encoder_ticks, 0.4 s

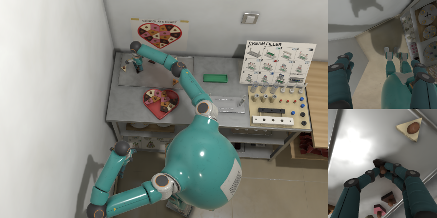R joints 92 58 -46 46 73 -96 35, 650 -416 833, 0 -1 -100, 87 -49 0, 9, tips 0 -14 146, 12 13 147, -12 11 147. L joints 107 84 -39 137 -55 105 -3, 308 208 1023, 0 0 -100, 0 -100 0, 126, tips 0 75 145, 12 -74 147, -12 -74 147. Torso joints 389. Base. Camera -99 534 2661, 22 -38 -90, -86 -51 0
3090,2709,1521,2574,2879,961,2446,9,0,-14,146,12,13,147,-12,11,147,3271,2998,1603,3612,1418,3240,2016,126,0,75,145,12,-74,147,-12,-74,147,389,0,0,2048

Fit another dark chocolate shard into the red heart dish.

3093,2713,1523,2580,2880,955,2449,0,0,-4,142,12,6,144,-12,3,144,3271,2998,1603,3612,1418,3240,2016,126,0,75,145,12,-74,147,-12,-74,147,388,0,0,2048
